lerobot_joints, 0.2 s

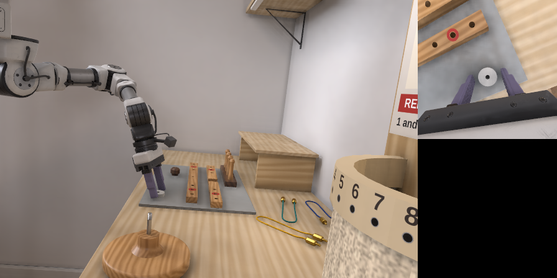R joints -34 95 106 131 114 65 -62, 598 -225 25, 24 -22 -95, -67 -74 0, 56. Torso joints 632. Base. Camera 247 -1033 331, 53 83 -16, 85 -52 9
{"j1.pos": -33.7, "j2.pos": 95.0, "j3.pos": 105.8, "j4.pos": 131.5, "j5.pos": 113.9, "j6.pos": 64.9, "j7.pos": -61.8, "grip.pos": 51, "t1.pos": 631.9, "forward.pos": 0.0, "left.pos": 0.0, "turn_left.pos": 0.0}

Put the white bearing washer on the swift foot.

{"j1.pos": -33.6, "j2.pos": 94.8, "j3.pos": 106.0, "j4.pos": 131.4, "j5.pos": 114.3, "j6.pos": 64.9, "j7.pos": -61.9, "grip.pos": 23, "t1.pos": 631.9, "forward.pos": 0.0, "left.pos": 0.0, "turn_left.pos": 0.0}
